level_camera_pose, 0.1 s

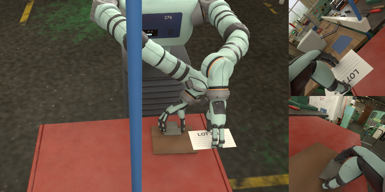R 112 890 910, -3 89 -45, -99 -7 -8, 61, tips 13 1 106, 18 71 106, 3 79 106. L 203 707 691, -3 100 -2, -11 1 99, 58, tips 13 -5 105, 18 -74 105, 3 -75 105. Camera 909, 0 63 78, 100 0 0
R528722478497589455401493492061t500500500i500500500m500500500 L551677423497600498489501599058t500500500i500500500m500500500

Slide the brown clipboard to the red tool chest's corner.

R529723478498590456401493490046t499512500i500497500m501491500 L551677423497600498489501599043t501485500i500509500m500505500
